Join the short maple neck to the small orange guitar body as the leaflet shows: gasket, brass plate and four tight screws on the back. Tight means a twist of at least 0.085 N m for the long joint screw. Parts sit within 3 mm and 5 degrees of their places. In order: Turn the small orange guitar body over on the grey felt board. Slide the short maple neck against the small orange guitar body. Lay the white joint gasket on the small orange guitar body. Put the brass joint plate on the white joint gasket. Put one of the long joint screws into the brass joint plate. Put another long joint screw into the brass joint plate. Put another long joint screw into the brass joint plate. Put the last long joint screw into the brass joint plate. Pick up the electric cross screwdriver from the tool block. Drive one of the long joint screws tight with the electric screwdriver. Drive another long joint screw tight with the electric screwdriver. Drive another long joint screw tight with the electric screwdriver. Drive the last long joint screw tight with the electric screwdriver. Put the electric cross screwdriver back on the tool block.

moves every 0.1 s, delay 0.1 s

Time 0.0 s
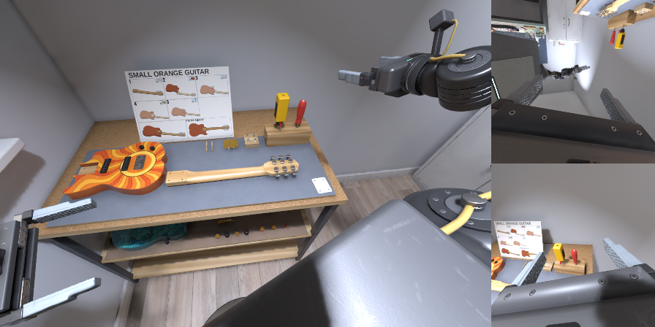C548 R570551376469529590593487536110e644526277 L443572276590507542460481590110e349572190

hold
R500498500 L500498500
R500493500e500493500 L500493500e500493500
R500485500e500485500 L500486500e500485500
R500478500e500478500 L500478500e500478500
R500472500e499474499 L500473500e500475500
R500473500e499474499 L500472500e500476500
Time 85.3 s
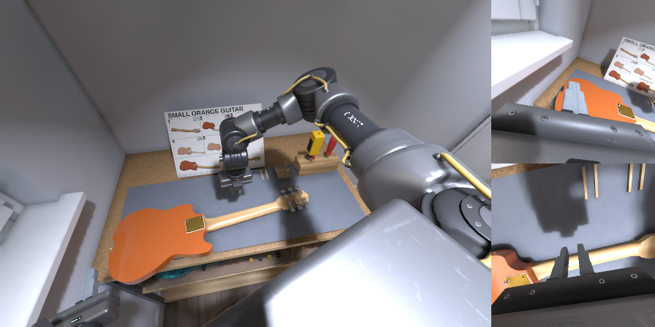C548 R495661359497600509597500525018e551560360 L406630278454526585588500547000e459634161

R562499539500502500500e555489498
R562499540500502500500e553490495
R562499539500503500500
R562499539
R558502536500502500500
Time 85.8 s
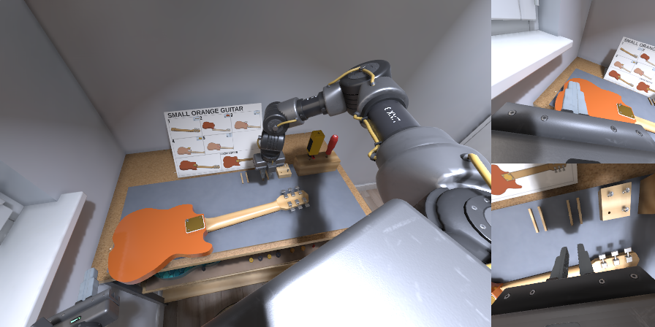C548 R522661377498600509598500522018e572556358 L406630278454526585588500547000e460634161

R553505533500502500500
R540509525
R528512517
R514512510
R505510504500501500500
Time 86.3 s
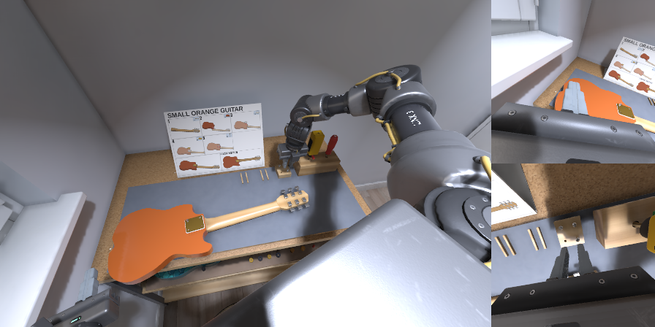C548 R545664391498600508598500519018e584558355 L406630278454526585588500547000e459634161

R500505501
hold
hold
R500502499
R500505499
R500510500
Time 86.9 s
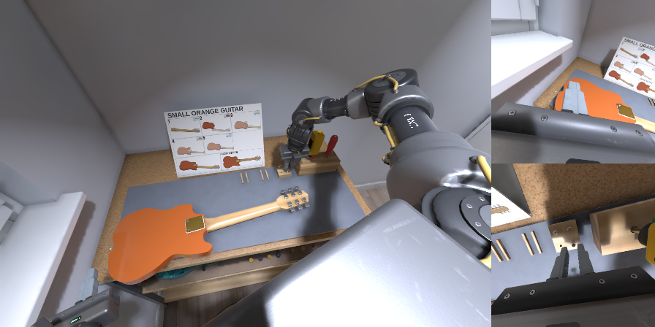C548 R546667392498600508598500519018e584560355 L406630278454526585588500547000e460634161

R500512500
R500512500
R499510500
R500507500
R500504500
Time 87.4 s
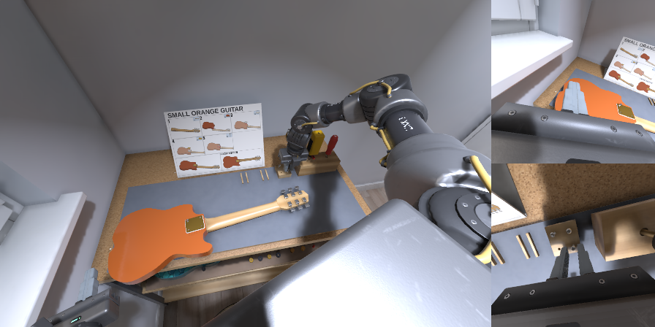C548 R546672392498600508598500519018e583563355 L406630278454526585588500547000e460634161

hold
hold
hold
R500500500500500500482
hold
hold
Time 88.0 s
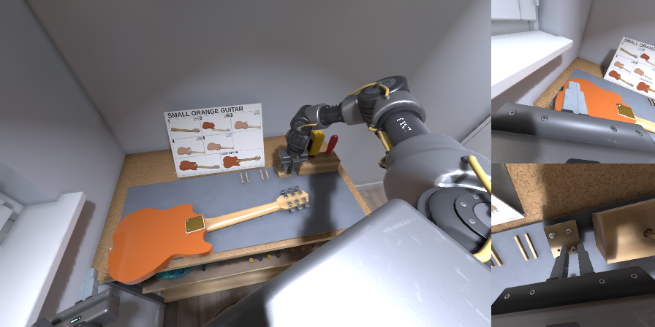C548 R546673392498600508598500519014e582563355 L406630278454526585588500547000e460634161

hold
R500499500
R500496500
R500491500e502491500
R500484500
R498477498
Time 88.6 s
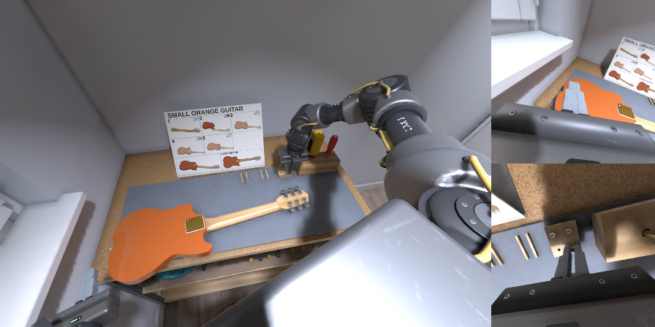C548 R546672392498600508598500519008e583562355 L406630278454526585588500547000e460634161

R495471495
R487469490
R477471482500499499500
R464478472
R453486463500498500500e478492508
